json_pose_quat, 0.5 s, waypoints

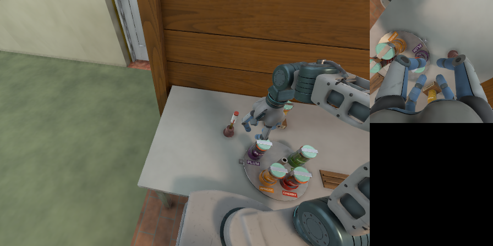R 425 -17 199, -1 0 -100, 99 13 -1, 42, tips 0 -30 158, 31 0 157, 0 30 157, -31 0 157. Base. Camera 10 180 757, 56 13 -82, 23 -97 0
{"arm": {"position": [0.425, -0.017, 0.199], "rotation": [0.002, -0.658, -0.753, 0.002], "gripper": 0.042, "thumb": [0.000, -0.030, 0.158], "index": [0.031, 0.000, 0.157], "middle": [0.000, 0.030, 0.157], "ring": [-0.031, 0.000, 0.157]}, "base": [0.000, 0.000, 0.000]}

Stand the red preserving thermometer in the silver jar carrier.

{"arm": {"position": [0.503, 0.053, 0.208], "rotation": [0.001, -0.399, -0.917, 0.000], "gripper": 0.041, "index": [0.030, 0.000, 0.157], "ring": [-0.030, 0.000, 0.157]}}
